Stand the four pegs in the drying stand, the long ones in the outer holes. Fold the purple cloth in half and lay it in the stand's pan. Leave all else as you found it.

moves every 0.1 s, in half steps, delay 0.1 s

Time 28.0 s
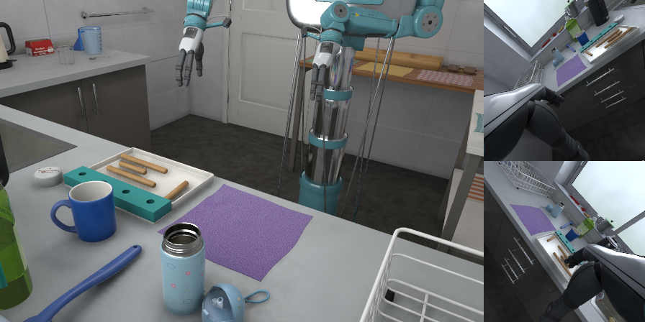C527 R463569527500600500472500404096t515488623i521606624m504606625e476506620 L554574521500600500528500596096t515512623i521394624m504394625e633527558

hold
B504498499
B513492495
B524484490
B535477486
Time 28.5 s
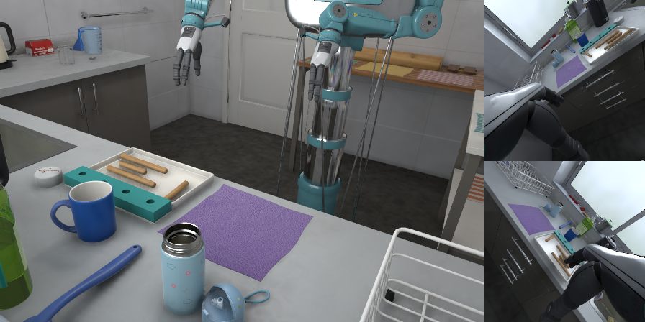C527 R458568525500600500471500404096t515488623i521606624m504606625e472506618 L549574518500600500530500595096t515512623i521394624m504394625e628527553

B544472483
B549469481
B549468481
B547469482
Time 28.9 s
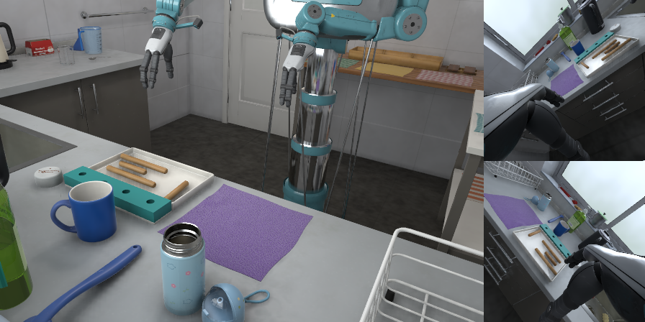C527 R435569515500600500465500406096t515488623i521606624m504606625e456506608 L526574504500600500535500594096t515512623i521394624m504394625e608527535

B542473484
B534478486
B523485490
B510493496
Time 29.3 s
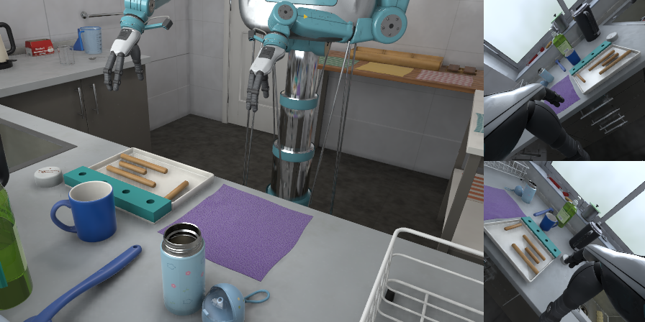C527 R418569510500600500461500408096t515488623i521606624m504606625e443506602 L508574494501600500539499592096t515512623i521394624m504394625e591527522

hold
hold
hold
hold
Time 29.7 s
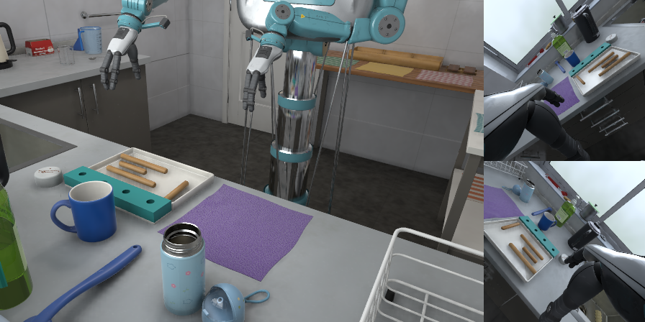C527 R419569510500600500461500408096t515488623i521606624m504606625e442506602 L508574495500600500539500592096t515512623i521394624m504394625e591527522

hold
hold
hold
R505506489500502500500t500504501i500497501m500496500 L498498489499504502500t500497501i500503501m500504500
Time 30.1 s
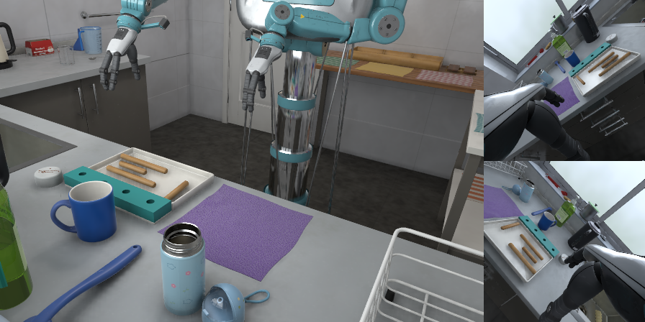C527 R418569510500600500461500408096t515488623i521606624m504606625e442506602 L508574494500600500539500592096t515512623i521394624m504394625e591527522

R507514474t500509501i500491501m500491500 L491498473498510503500t500491501i500509501m500509500
R516524453502504501500t500511501i500489501m500488500 L487494449496520507500t500488501i500511501m500512500
R523532434501506503500t500513500i500488500m500488500 L484492433493532507500t500488500i500512500m500512500
R530540417501508503500t500512500i500489500m500488500 L481490412491540511500t500489500i500511500m500512500
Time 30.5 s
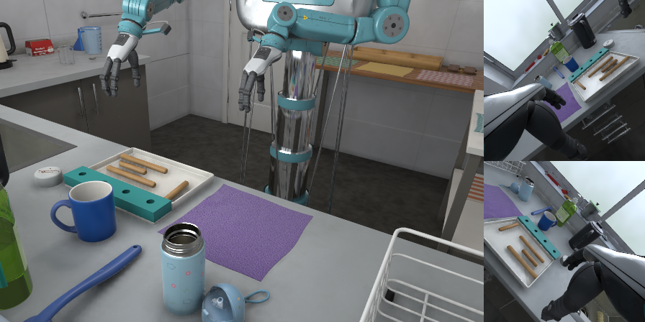C527 R421574501499600501459500409079t515500624i521594626m504594625e446513592 L505573485496600497552504585079t515500624i521406626m504406625e593527514

R533546405499508502500t500512500i500489500m500488500 L475488398491544513500t500497500i500501500m500501500e522476403
R534550398499506502500t500513500i500489500m500488500 L472488392491546513500t500485500i500509500m500506500e517466395
R534550398501506503500t500513500i500489500m500488500 L471488389490544512500t500495500i500504500e509458397
R535548401501506503500t500511500i500488500m500488500 L473488390491544513500t500497500i500503500
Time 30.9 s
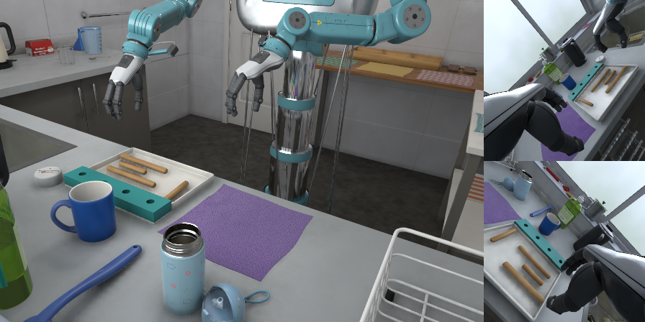C527 R428584480498600501454500411050t515515624i521580626m504580625e455521570 L499571463486599493575516564059t515488625i521416626m504413625e596520493

R534546406499506502500t500509500i500488500m500488500 L474486393491542513500t500494500i500504500m500503500
R527538425499506502500t500507500i500494500m500495500 L478488408492536512500t500502500i500500499m500501500
R518528445t500502500i500496500m500496500 L482492424494532510500
R514522456499504502500t500503500 L483492437495530508500i500498500
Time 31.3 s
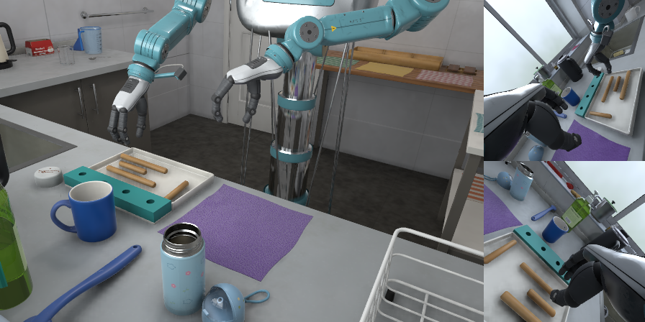C527 R434592463498600502451500413031t515524624i521569626m504570625e462520551 L493568443476597493588525540058t515489625i521417625m504416625e593507475

R511516469t500504499i500494499m500497499 L485492453497524508500
R506508483t500502500i500499500m500499500 L491496470498516506500
R503504492 L496498476498508503500
R503502495500502500500 L492502490499506502500e459442471
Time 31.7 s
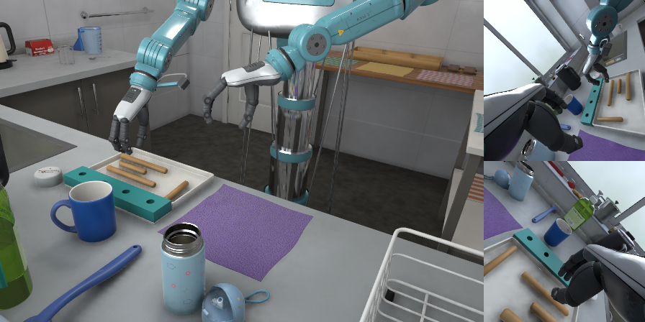C527 R435594459497600501450500414026t515526624i521566625m504568625e464519545 L490567436471595494591530528060t515491625i521415625m504416625e588496466

R503502495 L489506498501506503500e441430474
R502504494 L499500480499506502500e433424479
R502506494 L508494465497506501500e443442489
R502504494 L507494467497506501500
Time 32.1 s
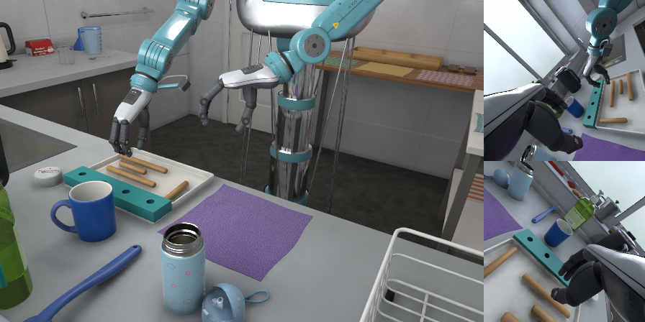C527 R436595457497600502449500414027t515526624i521567626m504568625e465518542 L489567431468595493592533523060t515491625i521415625m504416625e574480460

R503502495 L500498481499508502500
R502500497 L495498482499510502500
L492496476497510501500
L493498481497508501500
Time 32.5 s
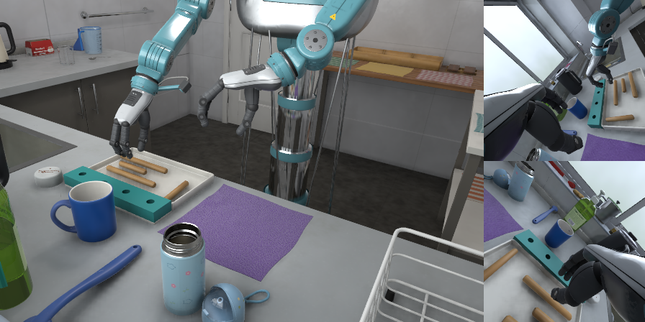C527 R436595457497600502449500414027t515526624i521567626m504568625e465517541 L489566426466594494593534516060t515491625i521415625m504416625e567480463

hold
hold
hold
R500502500500502500500
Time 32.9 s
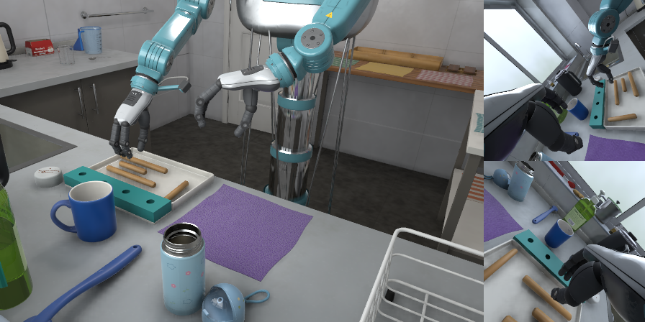C527 R436595457497600502449500414027t515526624i521567626m504568625e465517541 L488566425466594494593535514060t515491625i521415625m504416625e566482464

L500500500
R498498499
Re498512506 Le506498490
hold
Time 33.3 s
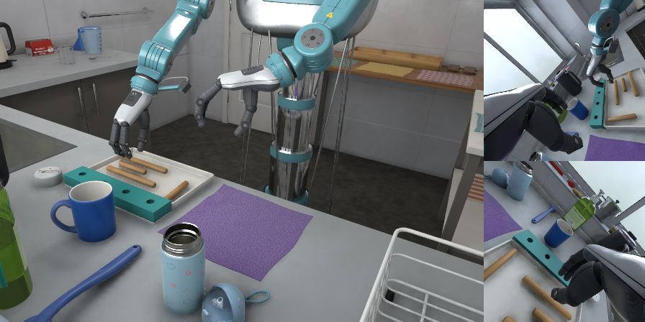C527 R436595456497600501448500414027t515526624i521567626m504568625e465518541 L488566425466594494593535514060t515491625i521415625m504416625e567481464

Re498520511 Le509496487
Re495522511 Le510496485
Re496528514 Le512498484
Re497528512 Le512496484
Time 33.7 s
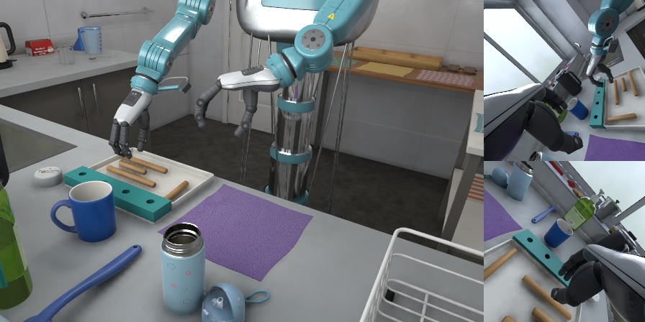C527 R436595456497600501448500414027t515526624i521567626m504568625e465522543 L488566425466594494593534514060t515491625i521415625m504416625e569481461

Re497530512 L500498500e514498483
Re495532511 Le515500484
Re495536511 Le515500484
Re495538511 L500498500e515502484
